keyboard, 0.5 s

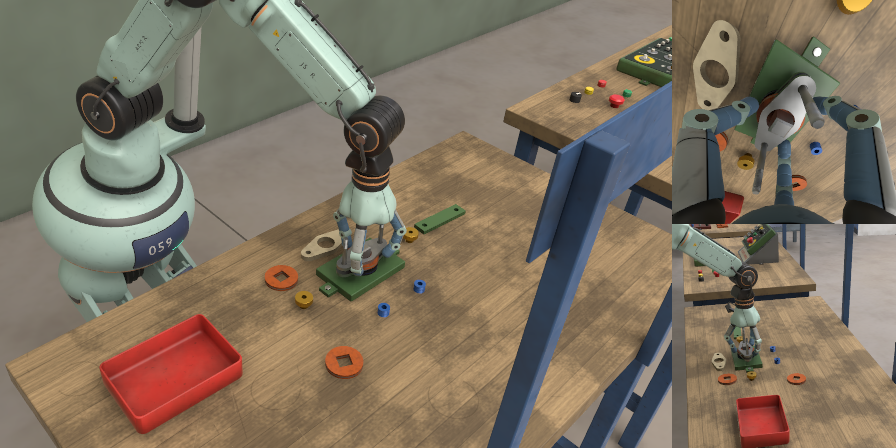R 83 745 879, 1 100 0, 69 0 -73, 66, tips 0 -41 147, 35 20 147, -35 21 147. Base. Camera 791, 3 61 79, 100 -5 0

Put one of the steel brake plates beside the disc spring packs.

> x26 thumb 0 15 -3 index -16 -9 -4 middle 16 -10 -4
